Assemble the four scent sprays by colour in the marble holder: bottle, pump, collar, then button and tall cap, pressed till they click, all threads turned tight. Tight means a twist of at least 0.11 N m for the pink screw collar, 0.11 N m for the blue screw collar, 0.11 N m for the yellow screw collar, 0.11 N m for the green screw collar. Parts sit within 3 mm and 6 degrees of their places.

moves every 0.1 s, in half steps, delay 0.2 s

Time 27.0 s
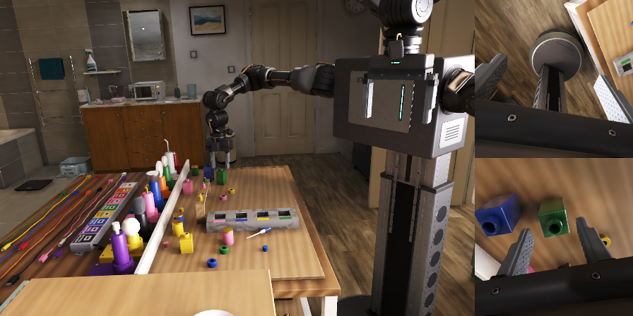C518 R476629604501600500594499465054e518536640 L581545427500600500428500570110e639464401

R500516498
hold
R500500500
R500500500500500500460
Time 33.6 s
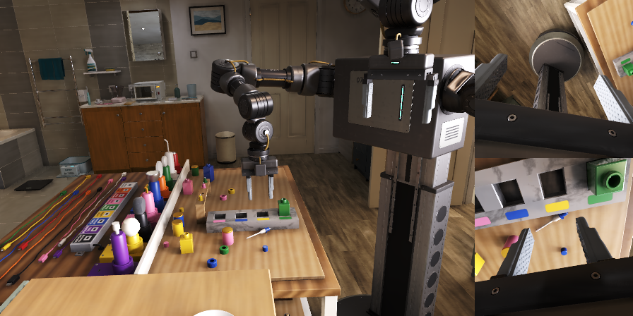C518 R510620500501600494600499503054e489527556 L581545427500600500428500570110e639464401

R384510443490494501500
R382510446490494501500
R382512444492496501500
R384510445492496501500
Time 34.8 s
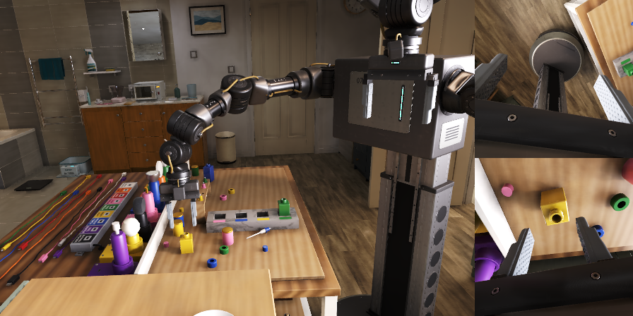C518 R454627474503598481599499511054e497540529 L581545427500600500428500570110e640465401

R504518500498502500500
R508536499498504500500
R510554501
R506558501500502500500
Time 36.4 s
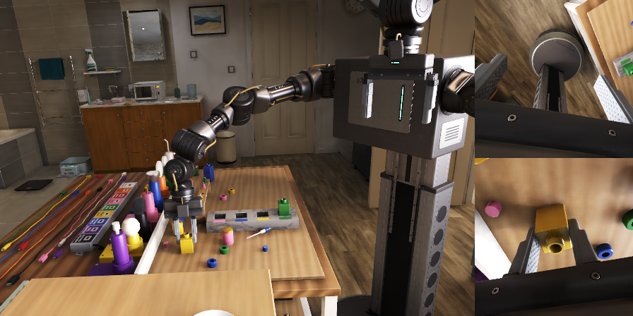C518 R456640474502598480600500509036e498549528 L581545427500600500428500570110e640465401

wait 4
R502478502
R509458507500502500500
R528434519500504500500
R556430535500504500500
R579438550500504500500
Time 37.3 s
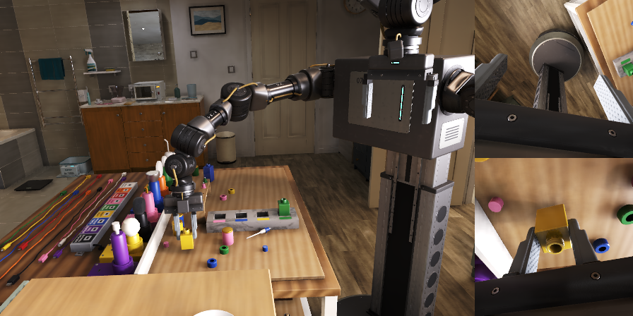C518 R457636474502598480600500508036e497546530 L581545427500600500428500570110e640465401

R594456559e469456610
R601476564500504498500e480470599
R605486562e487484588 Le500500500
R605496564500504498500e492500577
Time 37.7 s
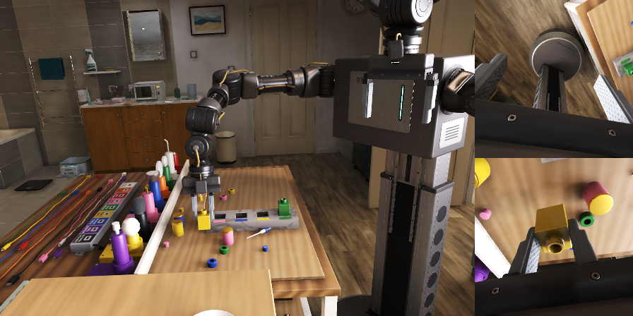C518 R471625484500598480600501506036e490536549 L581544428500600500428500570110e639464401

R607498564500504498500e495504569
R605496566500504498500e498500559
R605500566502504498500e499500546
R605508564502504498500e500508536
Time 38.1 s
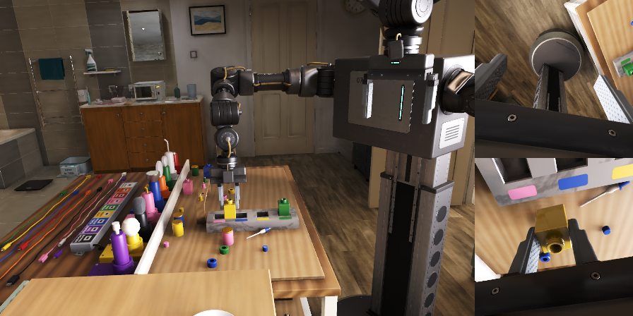C518 R488624494500598479600501503036e488534565 L581545427500600500428500570110e639464401

R599516560e500516524
R579530548500502498500e498524516
R556534533
R530526517
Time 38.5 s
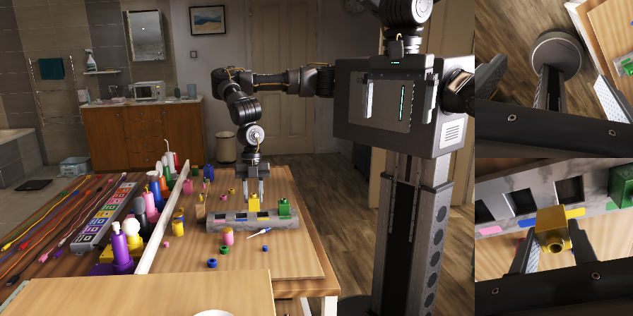C518 R509625507500598480600500501036e487535573 L581545427500600500428500570110e640465401

R511512507
hold
R500500500
hold
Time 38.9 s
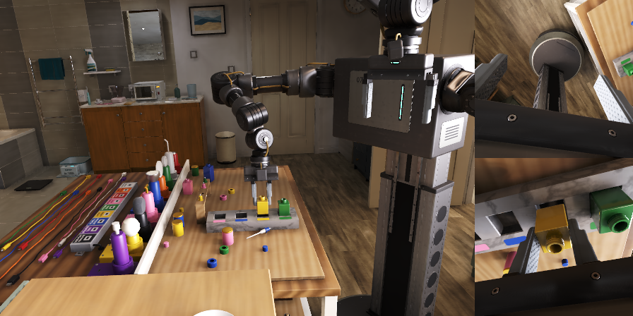C518 R515630510500598479600500501036e487539574 L581545427500600500428500570110e639464401

R500510500500502500500
R500526500502502500500
R500538500
R500538500
R500528500500500502500
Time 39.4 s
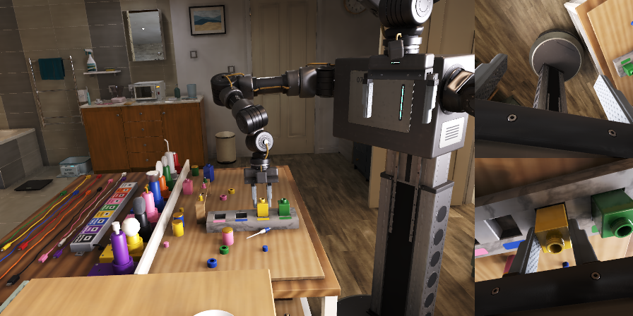C518 R515633510500598480600500500036e487540573 L581545427500600500428500570110e639464401

hold
hold
hold
hold
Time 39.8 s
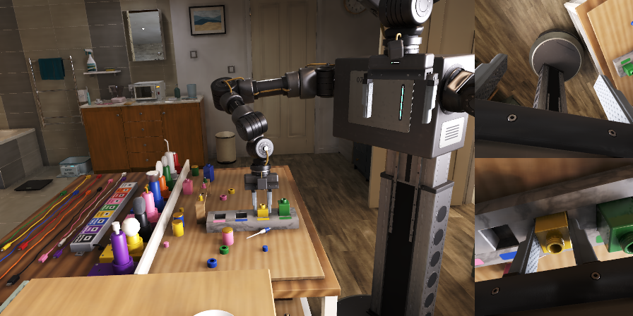C518 R515637510500598480600500500036e488544573 L581545427500600500428500570110e639464401

R500502500500500500512
hold
hold
hold
R500496500
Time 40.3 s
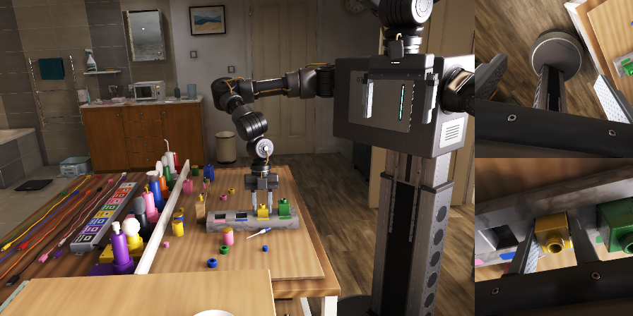C518 R515637510500598480600500500038e488544573 L581545427500600500428500570110e639464401

R500474500
R498446502500500500506
R483422516498502500500
R465414536494502499500
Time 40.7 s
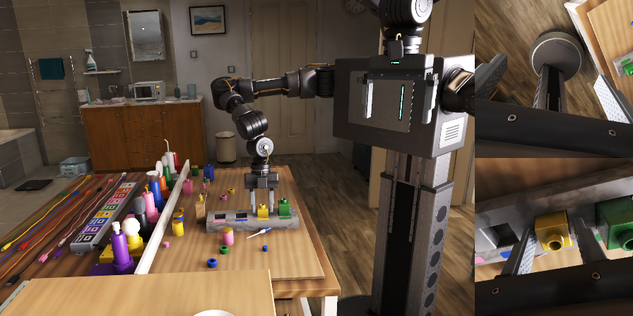C518 R515635510500598480600500500053e488544573 L581545427500600500428500570110e639464401

R442428558492502499500e516450615
R425450576490504499500e527470632
R416472587490504501500
R413482589490504501500
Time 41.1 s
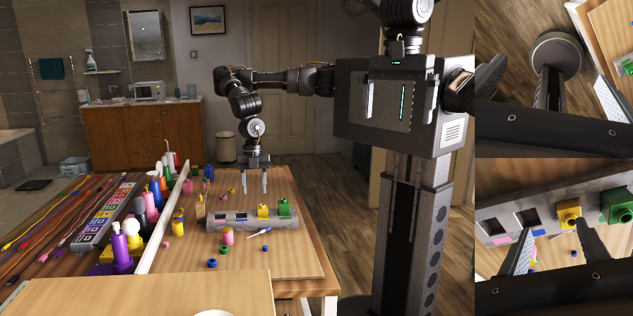C518 R507620517500597476600500498054e489534585 L581545427500600500428500570110e639464401

R412490587492504501500
R412494587492504501500
R412496587490504501500
R413496589490504501500
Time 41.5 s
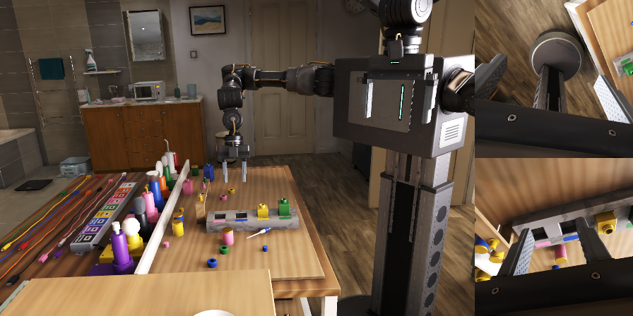C518 R493617532499596471600500496054e496533611 L581545428500600500428500570110e639464401

R413496589490504501500
R413496589490504501500e535500547
R412496587490504501500
R412498587492504501500
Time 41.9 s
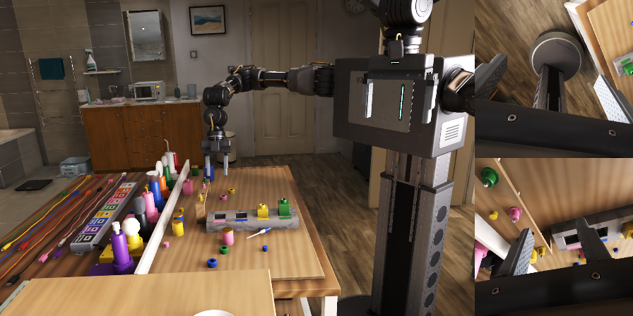C518 R476616549498594465600500494054e505535626 L581545428500600500428500570110e639464401

R412502587492504501500
R412506587490504503500
R412516587490504503500
R418528583492504503500
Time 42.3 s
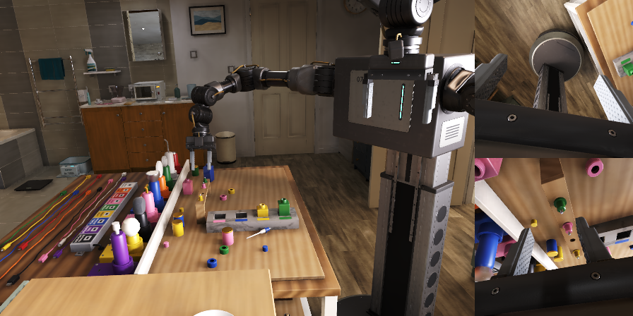C518 R457616568497591458600499491054e509536630 L581545427500600500428500570110e639464401

R438542563494502501500
R460548538496502500500
R482534516
R493516507
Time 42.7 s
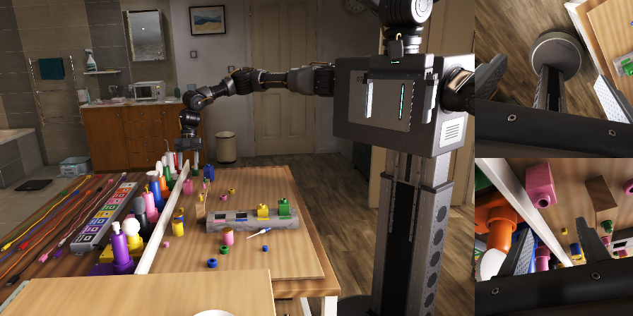C518 R443622582495588453599499489054e506538627 L581545428500600500428500570110e639464401

hold
hold
hold
R504516498500498500500
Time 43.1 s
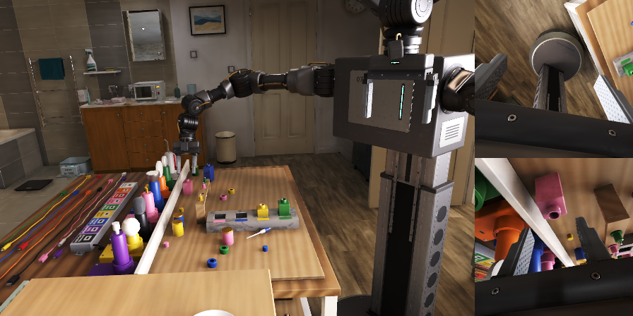C518 R442625583495588453599500489054e504540625 L581545427500600500428500570110e639464401

R506534495498494502500
R506554495
R502560498500496500500
R500552500500498500500
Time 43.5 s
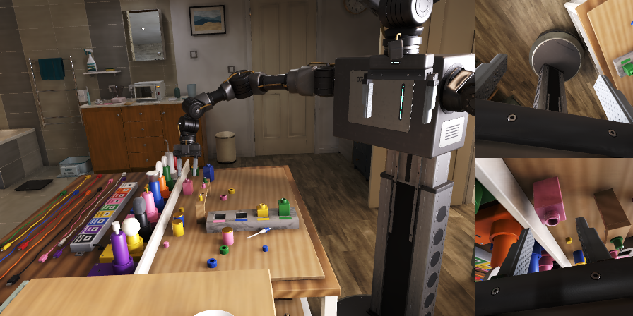C518 R442629583495588452600500491054e504541624 L581545427500600500428500570110e639464401

R500536500
R502518500
hold
hold
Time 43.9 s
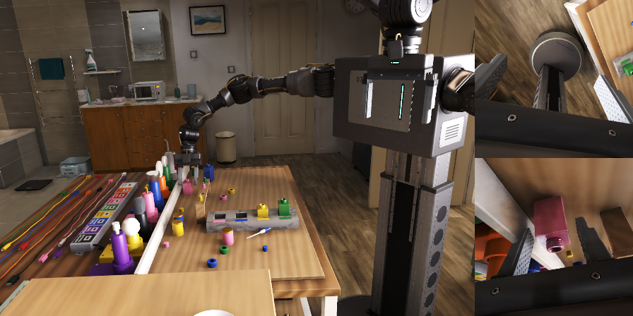C518 R442638583496588452600500492054e503546622 L580545427500600500428500570110e639464401

R500498500500500500460
R498500500500500500460
R498500500500500500460
R500500500500500500460
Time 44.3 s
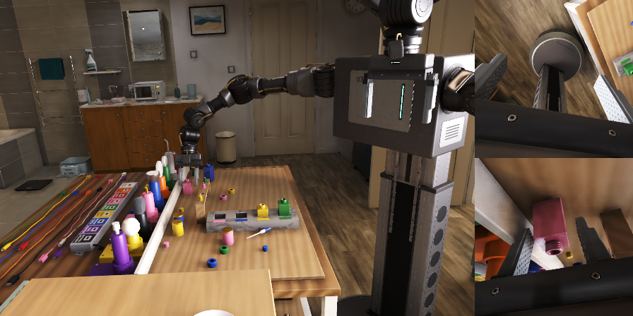C518 R443638583496588452600500492054e503546622 L581545427500600500428500570110e639464401

R502500500500500500464
hold
hold
hold
R500478500
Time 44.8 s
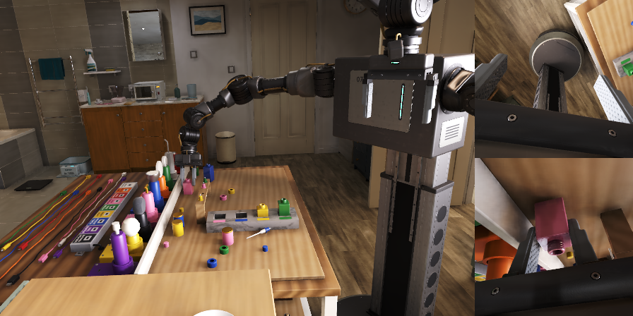C518 R442638583496588452600500492036e503546621 L581545427500600500428500570110e639464401

R502452498
R501416494500498500500
R507394489
R512382477500498500500
R520388460500498500500e516450520
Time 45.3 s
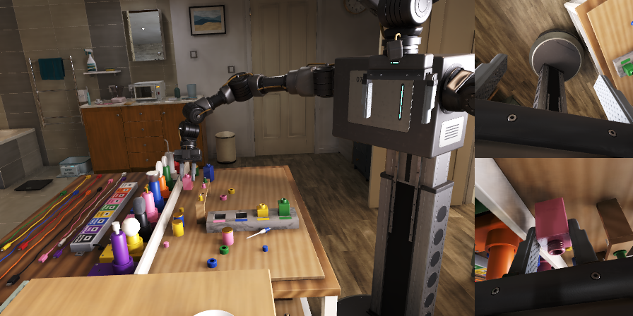C518 R442633583496588452600500492036e504543624 L580545427500600500428500570110e639464401

R534418434500496500500
R545452411
R554480394500496498500
R553494390
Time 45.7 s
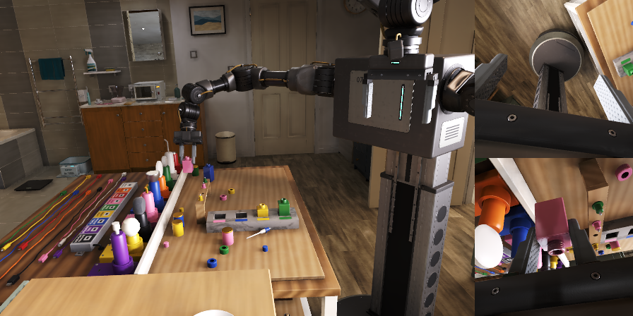C518 R446611575496588452600501494036e507534628 L581545427500600500428500570110e639464401

R555500388
R557502388498498500500
R555500390498496500500
R555502390e471492455
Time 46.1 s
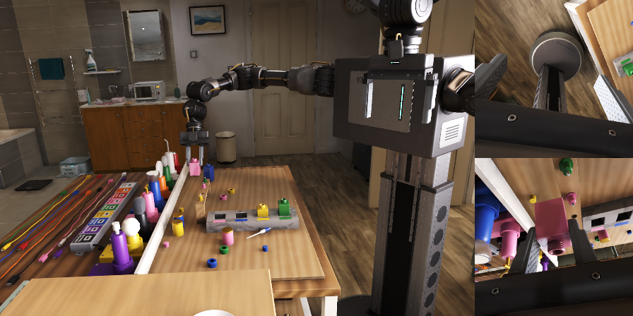C518 R456609555498588453600500496036e506534626 L581545427500600500428500570110e639464401

R555502390
R555502390500498500500
R555508392
R552518396500496500500
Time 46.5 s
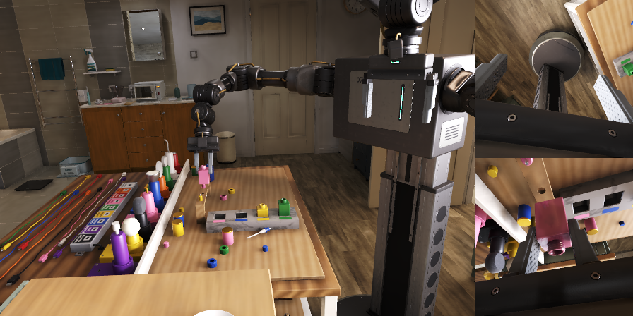C518 R465609537498588452600500497036e500533618 L581545427500600500428500570110e639464401

R543550413
R532578436
R519588466500498500500
R509574487
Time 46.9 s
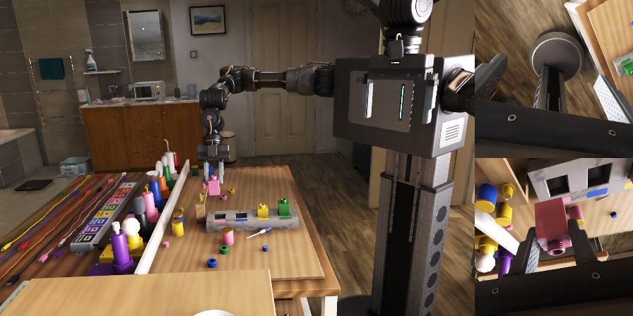C518 R476613515499588452600501499036e494535605 L581545427500600500428500570110e639464401

R502546500
R500518502
hold
hold
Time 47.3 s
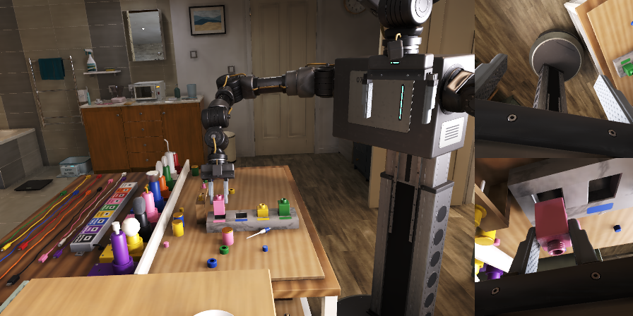C518 R479628510500588453600500500036e492543599 L580545427500600500428500570110e639464401

hold
R502518500e500506498
R502536500498500498500e499514494
R502544500
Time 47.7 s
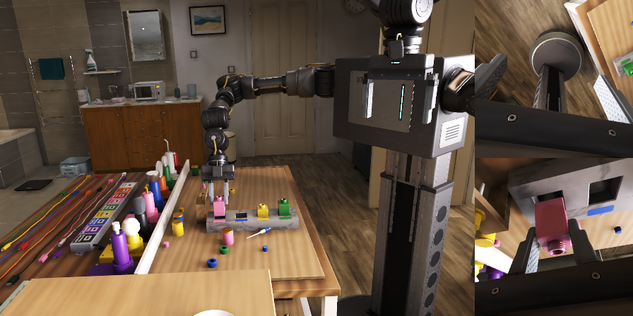C518 R479628510500588452600501500036e492543599 L581545427500600500428500570110e639464401

R502536500
R502522498
hold
hold
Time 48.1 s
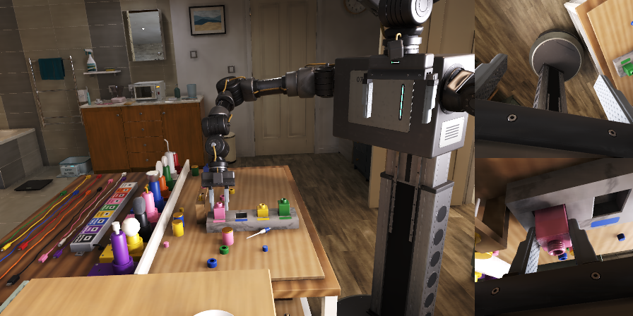C518 R479634510500587452600500500036e492546598 L581545427500600500428500570110e639464401

R502502500500500500512
hold
hold
hold
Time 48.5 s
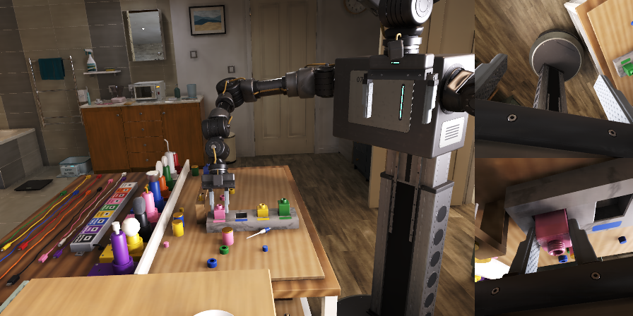C518 R479636510500588452600500500036e492547597 L581545427500600500428500570110e639464401

R500494500
R500472500
R498446504502500500506
R496420519506504499500
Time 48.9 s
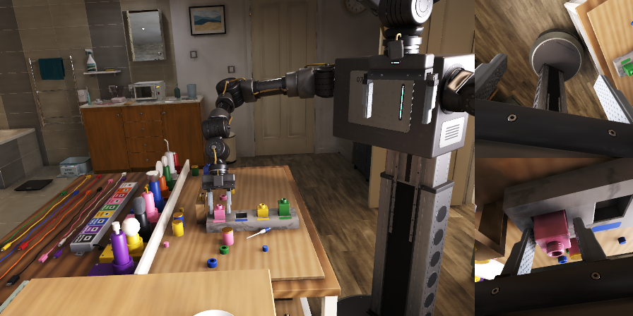C518 R479636510500588452600500500048e492547597 L581545427500600500428500570110e639464401

R494410541510506499500
R489428573514510499500
R482458604516512498500
R478486623516514498500
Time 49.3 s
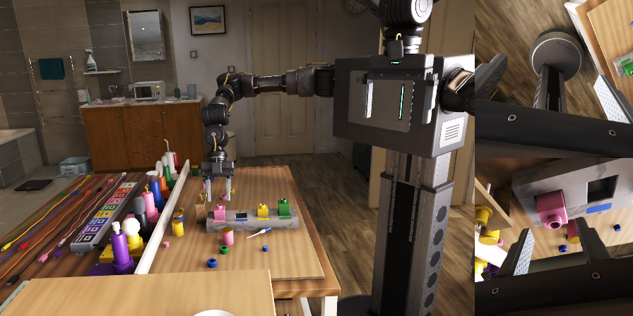C518 R479625512500589454600500499054e492539601 L581545427500600500428500570110e639464401

R477500627516514498500e535484567
R479506627518514498500
R481506627518512498500
R481504627518512498500
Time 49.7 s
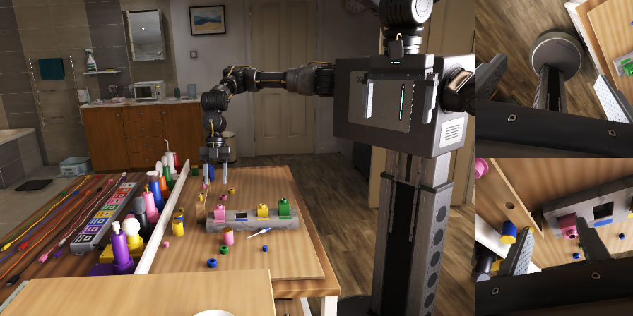C518 R475618534496593463599500489054e498535614 L581545428500600500428500570110e639464401

R479506627518512496500
R479506629518514496500
R479506627518514496500
R481506627518514496500
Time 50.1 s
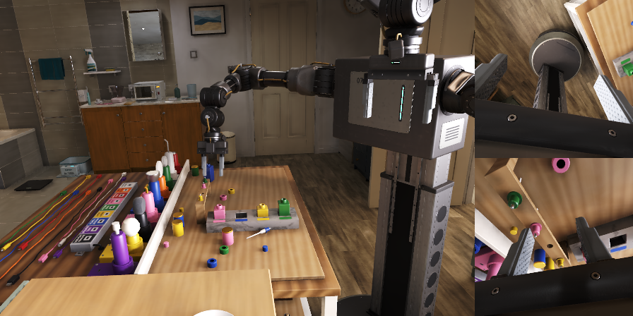C518 R471619558495597474598500481054e505534625 L581545427500600500428500570110e640465401

R481504627518514496500
R481504627516514496500e527500527
R479504627516512494500e521500524
R480506625518512494500e514500517
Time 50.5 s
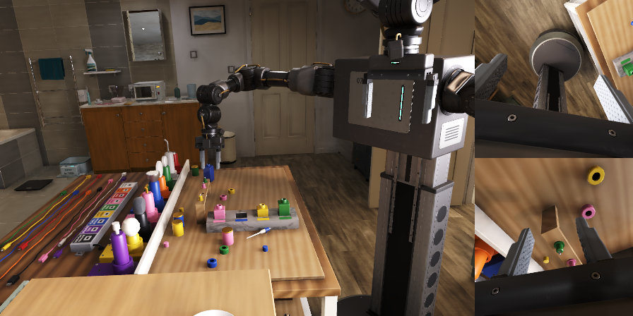C518 R467620582496599485596500472054e511535633 L581545427500600500428500570110e640465401

R480510621518512494500e509502509
R484516600514510497500
R488520576510508497500
R494516541
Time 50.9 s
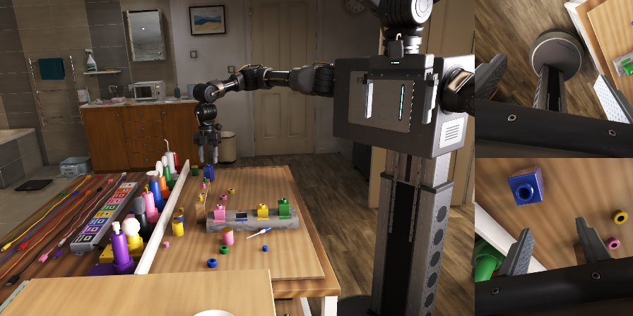C518 R463621606499600495593499464054e515536637 L581545427500600500428500570110e639464401

R498508516
hold
hold
hold
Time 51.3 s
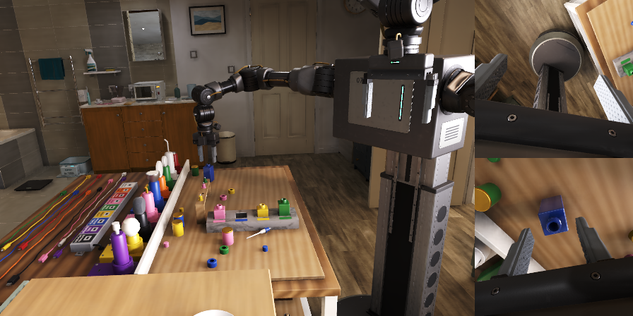C518 R462624616501600499592499461054e515536637 L581545428500600500428500570110e640465401

hold
R500514500500500502500
R500530500
R502544502
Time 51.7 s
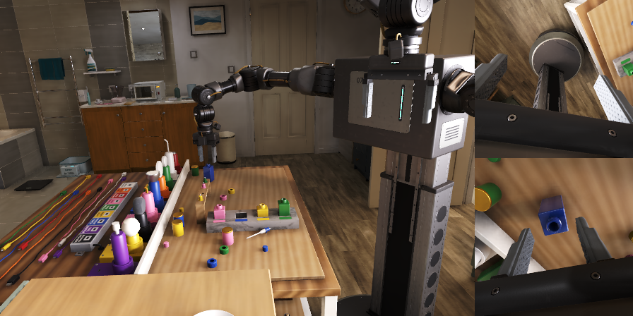C518 R462624616500600500592500461054e515536637 L581545427500600500428500570110e639465401

R502548500
R502542500
R500530500
R500514500
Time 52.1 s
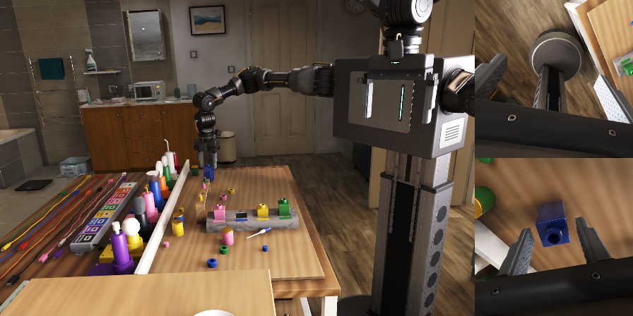C518 R462632616500600500592500461054e514538636 L581545427500600500428500570110e639465401

hold
hold
R500500500500500500460
R500500500500500500460
